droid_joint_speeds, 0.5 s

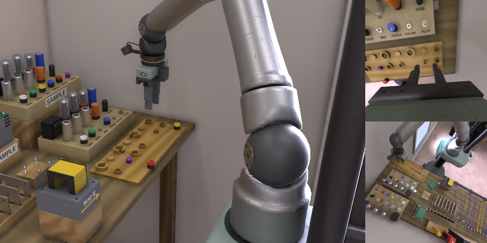R joints 58 40 22 89 -17 54 -28, 465 -390 103, 1 0 -100, -4 -100 0, 34. Torso joints 490. Camera -54 745 660, 31 -84 -44, -93 -36 3

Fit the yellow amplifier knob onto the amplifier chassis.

[0.22, 0.10, -0.04, 0.13, -0.07, -0.21, -0.12, 0.69, 0.000]
